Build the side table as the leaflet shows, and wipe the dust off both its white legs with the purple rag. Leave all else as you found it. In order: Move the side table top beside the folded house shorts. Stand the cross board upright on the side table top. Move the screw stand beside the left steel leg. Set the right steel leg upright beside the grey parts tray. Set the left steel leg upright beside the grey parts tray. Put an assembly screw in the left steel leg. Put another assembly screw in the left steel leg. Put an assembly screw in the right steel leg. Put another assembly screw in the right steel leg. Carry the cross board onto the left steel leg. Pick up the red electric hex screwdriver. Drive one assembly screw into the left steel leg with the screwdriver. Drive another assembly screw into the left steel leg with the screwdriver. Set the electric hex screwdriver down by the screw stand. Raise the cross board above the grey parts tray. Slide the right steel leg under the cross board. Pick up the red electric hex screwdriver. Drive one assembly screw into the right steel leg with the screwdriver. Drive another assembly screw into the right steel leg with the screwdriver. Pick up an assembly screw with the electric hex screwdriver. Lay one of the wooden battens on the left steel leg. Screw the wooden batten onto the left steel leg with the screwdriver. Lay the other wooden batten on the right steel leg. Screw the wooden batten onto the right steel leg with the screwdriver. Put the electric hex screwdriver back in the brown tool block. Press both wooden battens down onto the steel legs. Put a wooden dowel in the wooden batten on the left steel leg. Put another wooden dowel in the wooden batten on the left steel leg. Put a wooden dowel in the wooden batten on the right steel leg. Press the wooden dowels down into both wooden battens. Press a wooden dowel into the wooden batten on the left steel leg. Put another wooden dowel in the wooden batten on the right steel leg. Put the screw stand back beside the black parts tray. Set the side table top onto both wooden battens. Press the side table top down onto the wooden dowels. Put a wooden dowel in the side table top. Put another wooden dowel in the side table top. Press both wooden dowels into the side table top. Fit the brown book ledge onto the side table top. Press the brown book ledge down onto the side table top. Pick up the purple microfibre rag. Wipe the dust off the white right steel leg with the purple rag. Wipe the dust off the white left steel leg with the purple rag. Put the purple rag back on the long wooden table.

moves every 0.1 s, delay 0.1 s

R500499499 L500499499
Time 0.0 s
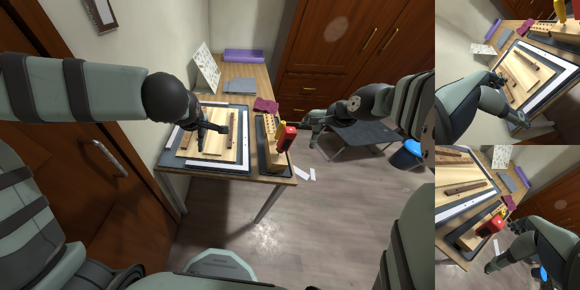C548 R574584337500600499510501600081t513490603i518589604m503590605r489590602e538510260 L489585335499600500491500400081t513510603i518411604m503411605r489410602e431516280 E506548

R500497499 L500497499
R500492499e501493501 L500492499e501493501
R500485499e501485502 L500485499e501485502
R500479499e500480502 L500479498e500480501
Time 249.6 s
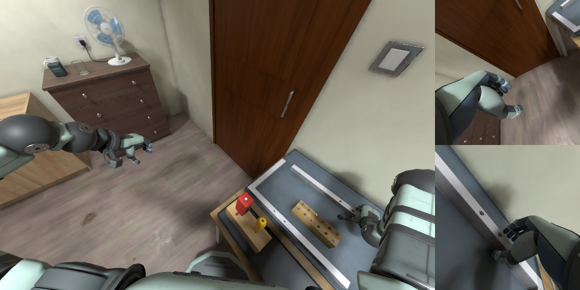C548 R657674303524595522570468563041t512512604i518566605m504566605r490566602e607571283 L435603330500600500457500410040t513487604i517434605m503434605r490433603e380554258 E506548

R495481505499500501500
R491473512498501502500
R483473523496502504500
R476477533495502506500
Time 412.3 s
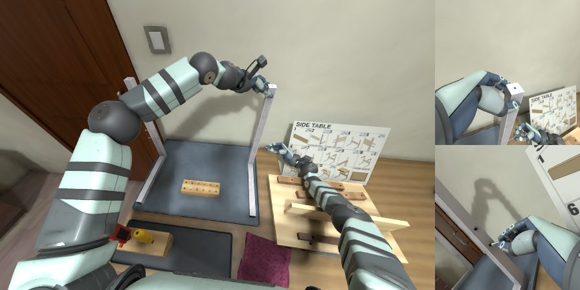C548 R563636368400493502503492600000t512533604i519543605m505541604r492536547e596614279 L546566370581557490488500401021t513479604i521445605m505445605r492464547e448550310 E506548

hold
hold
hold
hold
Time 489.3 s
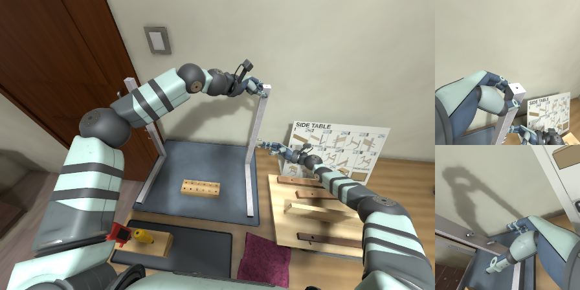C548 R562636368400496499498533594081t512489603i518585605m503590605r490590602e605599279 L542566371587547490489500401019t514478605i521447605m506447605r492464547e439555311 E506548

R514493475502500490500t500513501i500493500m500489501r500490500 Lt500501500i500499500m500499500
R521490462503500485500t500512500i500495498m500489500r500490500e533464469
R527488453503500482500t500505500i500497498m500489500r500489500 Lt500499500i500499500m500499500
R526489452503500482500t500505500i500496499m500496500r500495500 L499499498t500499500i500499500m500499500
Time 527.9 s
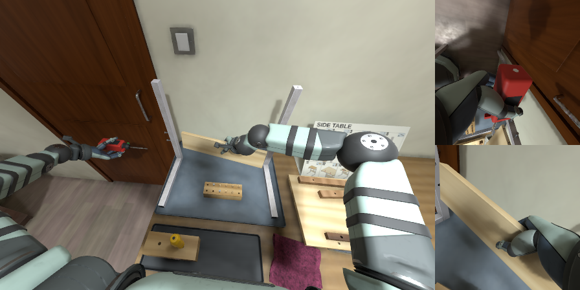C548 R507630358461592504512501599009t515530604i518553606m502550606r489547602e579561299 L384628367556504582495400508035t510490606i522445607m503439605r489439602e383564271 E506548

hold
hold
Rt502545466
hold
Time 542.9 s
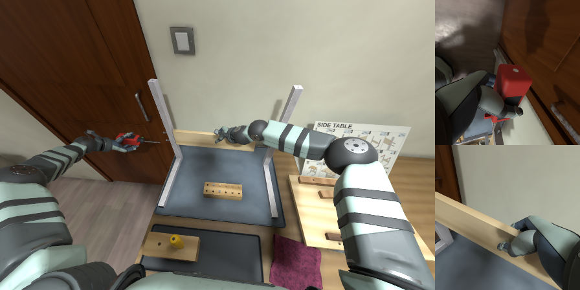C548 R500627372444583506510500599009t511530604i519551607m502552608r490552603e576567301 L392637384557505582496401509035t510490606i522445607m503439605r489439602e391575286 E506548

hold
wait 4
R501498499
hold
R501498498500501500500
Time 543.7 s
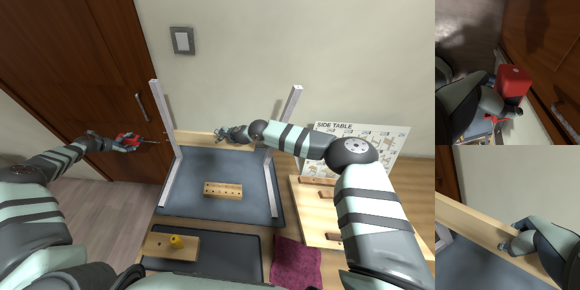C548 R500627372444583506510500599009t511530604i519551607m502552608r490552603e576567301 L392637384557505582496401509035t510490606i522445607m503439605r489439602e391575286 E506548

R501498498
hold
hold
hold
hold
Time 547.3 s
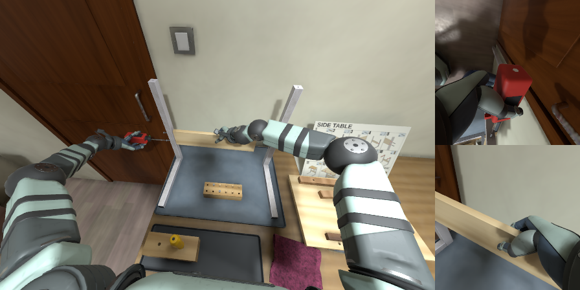C548 R500627372444583506511500599009t511530604i520551607m502552608r490552603e576567301 L398640390556504583493401509035t510490606i522445607m503440605r489439602e396580291 E506548

R500498499 L508496497
R499498499 L508497497
R497498498 L509496497
R495497497 L510496498
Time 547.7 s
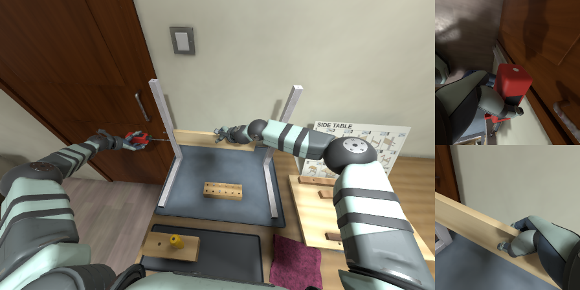C548 R500627372444583506511500599009t511530604i520551607m502552608r490552603e576567301 L400640389556504583493401509035t511490606i522445607m503440604r489439602e395578290 E506548

R495497497 L510497498
hold
R495498497 L509497499
L509497499
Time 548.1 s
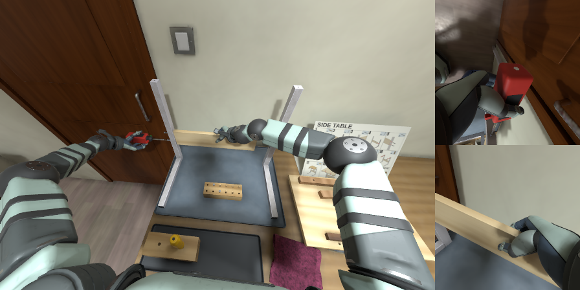C548 R500627373445583506512500599009t509530604i520551607m501553608r490553603e576566301 L401640389556504583494401509035t512490606i522445607m503440604r489440602e395576290 E506548

Rt512548461i495470483 L509496499m500500501r501500501
Lm500501502r501499501
L509496499m500501503
Lt498483498m500504502r500502500
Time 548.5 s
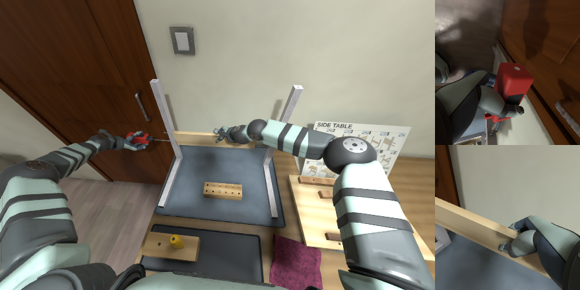C548 R500627373445583507512499599009t509530604i519550607m501553608r490554603e576567301 L402640389556505583494401510035t513489606i523444608m503438606r490438603e395576290 E506548

L508497499i496515496m500506500r500504500
L509497499m500507497r499506499
hold
L509496498r500502499
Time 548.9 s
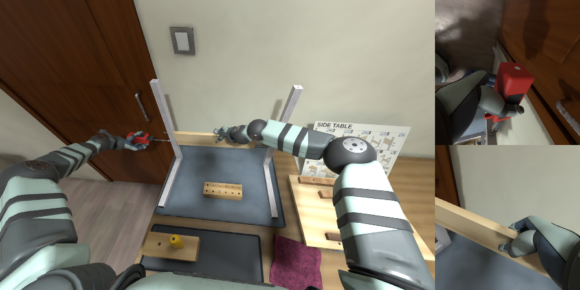C548 R500627373445583507512499599009t508530604i519550606m501553608r490554603e576567301 L402640389556505583494401510035t513489606i522444608m503439608r490438603e395576290 E506548

Lr500502499
L510496499r501503498
Rt514548460m502483493r500491497 Lr501505498
Lr501506498
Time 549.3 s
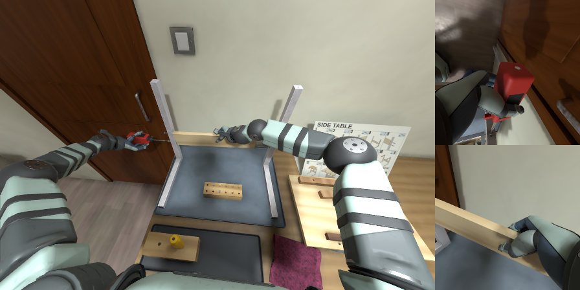C548 R500627373445583507512499599009t508530604i519550606m501553608r490554603e576566301 L402640389556505583494401510034t513489606i522444607m503439607r490438602e395575290 E506548

L510496499r500507499
hold
Rm503484494
hold
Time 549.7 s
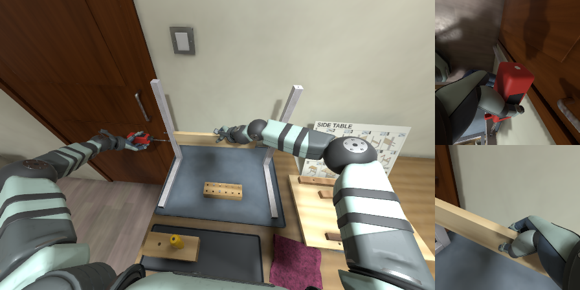C548 R500627373445583507512499599009t508529604i519550606m500553608r489554603e576567301 L403640389556505583494401510034t514489606i522444607m503439606r490439602e395575290 E506548

hold
hold
hold
L509496499
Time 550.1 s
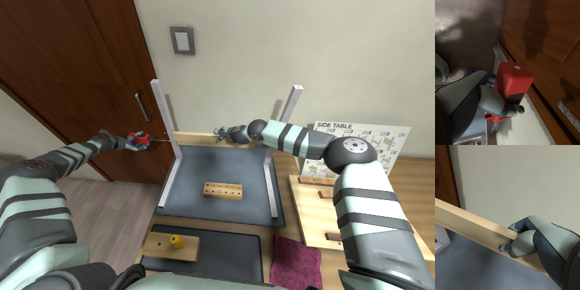C548 R500627373445583508512499599009t508529604i519550606m500553608r489554603e576567301 L403640389556505583494401510034t514489606i522444607m503439606r490439602e395575290 E506548

hold
L510496499r500501501
Lr500502501
L510496500
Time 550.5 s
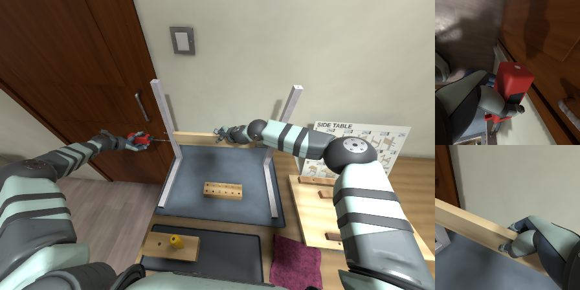C548 R500627373445583508512499599009t508529604i519550606m500553608r489554603e576567301 L403640388556505583494401510034t514488606i522444607m503438606r490438602e395575290 E506548

L510495500r499504500
L510495499r499505499
L510496499r500507498
hold
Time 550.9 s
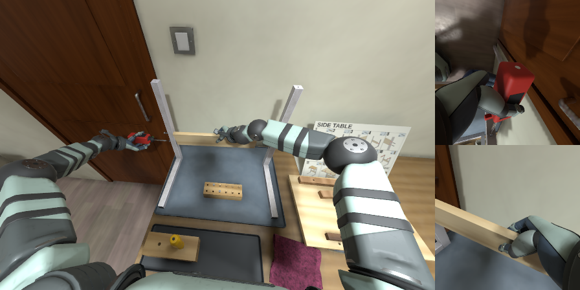C548 R500627373445583508512499599009t507529604i519550606m500553608r489554603e576567301 L404640388556506583494401511034t514488606i522444607m503438606r489438603e395574290 E506548

Rt516548459
hold
Lr501501500
hold
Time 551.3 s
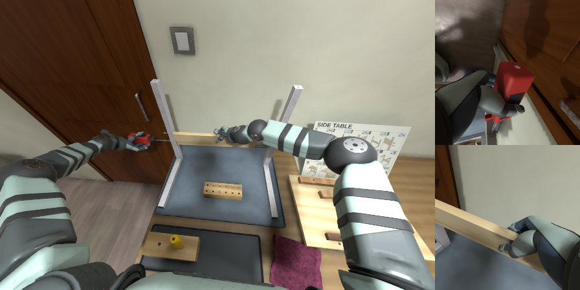C548 R500627373445583508512499599009t508529604i519550606m500553608r489554603e576567301 L404640388556506583495401511034t515488606i522444607m503439606r489439602e395574290 E506548

L509495499r501502499
Lr501504499
Lr501505499
Lr500506499
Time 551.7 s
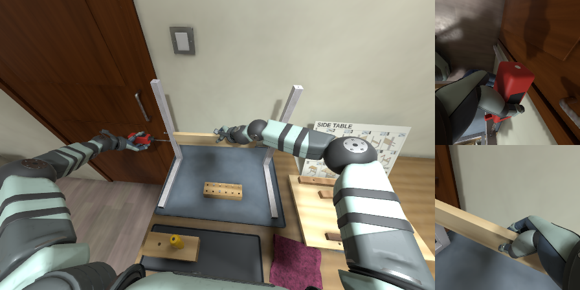C548 R500627373445583508512499599009t508529604i519550606m500553608r489554603e576567301 L404640388556506583494401511034t515488606i522444607m503438606r490438602e395574290 E506548

L510495500
hold
L510496499
L511496499
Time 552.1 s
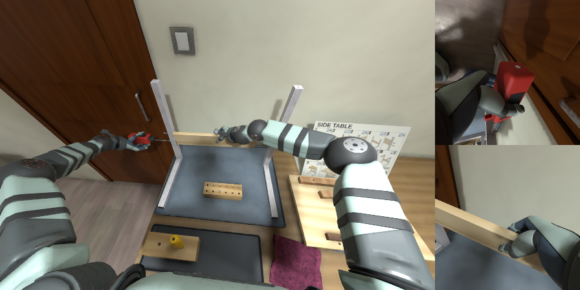C548 R500627373445583508512499599009t508529604i519549606m500553608r489554603e576567300 L404640388556506583494401511034t515488606i522444607m503438606r490439602e395574290 E506548

hold
L511495500
hold
hold
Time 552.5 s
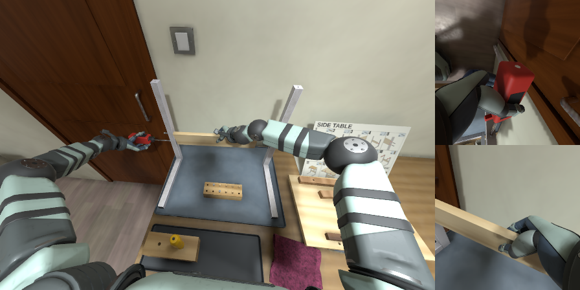C548 R501627373445583508512499599009t508529604i519549606m500553608r489554603e576567301 L405640388556506583494401511034t515488606i522444607m503438606r490439602e395574290 E506548

hold
Rt517549459m504483493 Lr500501500
Lr500502500
Lr499503500
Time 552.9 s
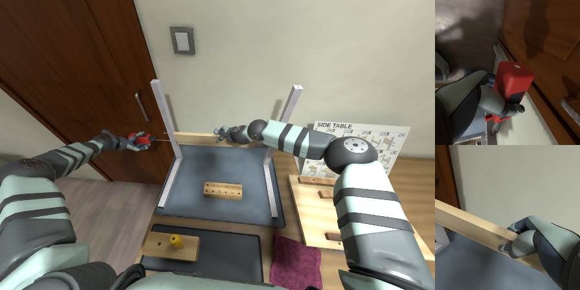C548 R501627373445583508512499599010t508529604i519549606m502553608r489554603e576567301 L405640388556506583495401511034t515488606i522444607m503438606r490438602e395574290 E506548

Rm501481491r500491497 L510495499r499504500
L511495499r500506499
Rt517549459i495472484m503482492 Lr500507499
Ri496472484m505486494r501492498
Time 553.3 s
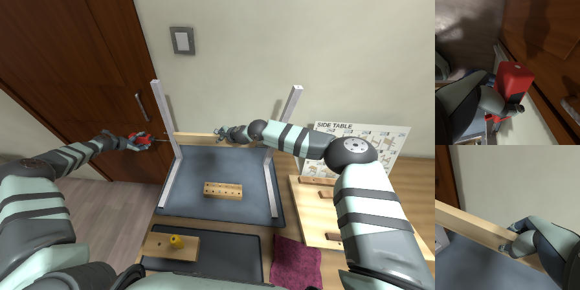C548 R500626373445583508512499599010t507528604i519549606m498553608r488554603e576567301 L405640388556506583495401511034t515488606i522444607m503438606r489438602e395574290 E506548

Rm504484493
Ri495472485m502481491 L510495500
L511495499
Rm500480490
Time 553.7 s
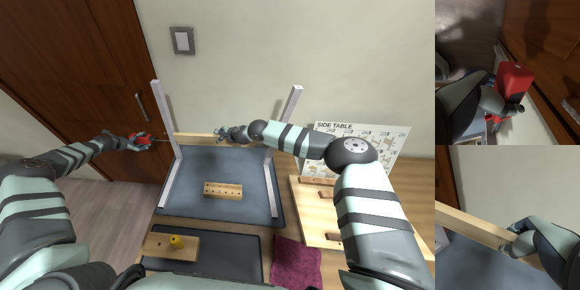C548 R501627373445583508512499599009t508529604i519549606m507552608r488555603e576566300 L405640388556506583495401511034t515488606i522444607m503438606r489439603e395573290 E506548

Rm496477487r501490497
hold
Rt518549459i495473485m498478489
Rm500480490
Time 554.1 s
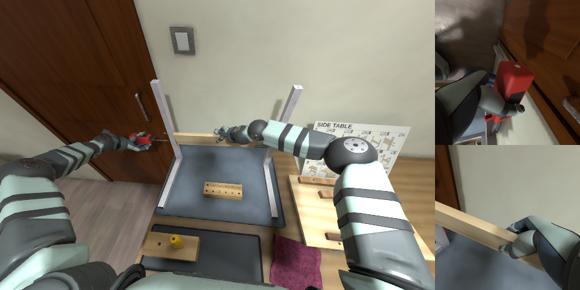C548 R500627373445583508512499599009t507529604i520549606m504552607r488555603e576567300 L405640388556506583495401511034t515488606i522444607m503438606r489439603e395573290 E506548

hold
hold
hold
hold
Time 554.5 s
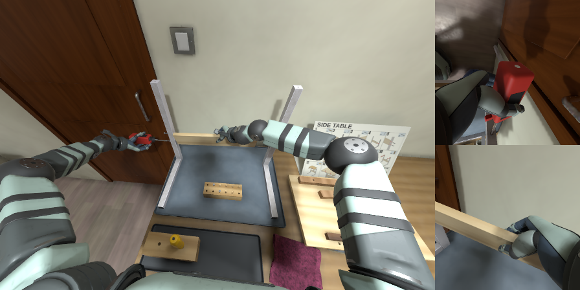C548 R500626373445583508512498599009t507529604i520549606m505552607r488555603e576567301 L405640388556506583495401511034t515488606i522444607m503438606r489439603e395573290 E506548

Rm499479489
hold
L510494499
Rt519549460m500480490r502489496
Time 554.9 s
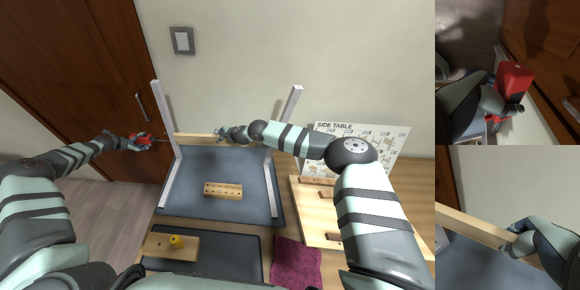C548 R500626373444583508512498599009t507528604i520549606m504552607r488555603e576567300 L406640388556506583495401511034t515488606i522444607m503438606r489439603e395573290 E506548

Lr502501499
Lr502502499
Rm499479489r501490497 Lr503503498
Lr502505499
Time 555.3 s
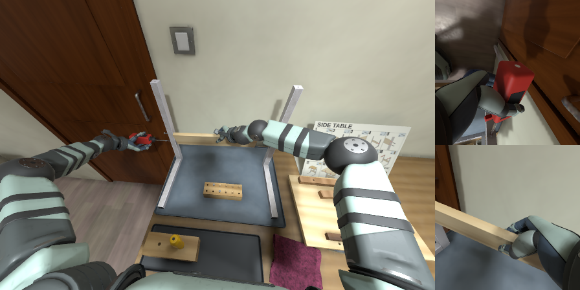C548 R500627373445583508512499599009t508528604i520549606m506552607r489555603e576567300 L406640388556506583495401511034t515487606i522443607m503438606r490438602e395573290 E506548

Lr500507499
Rm501480490 Lr499508500
hold
Rm502481491
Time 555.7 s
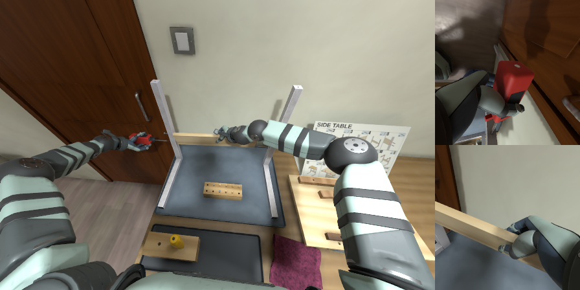C548 R500626373444583508512498599010t507528604i519548606m500553608r489554603e576567301 L406640388556506583495401511034t515487606i522443607m504438606r490438602e395573290 E506548

Rm504484493
hold
hold
Lr500501499
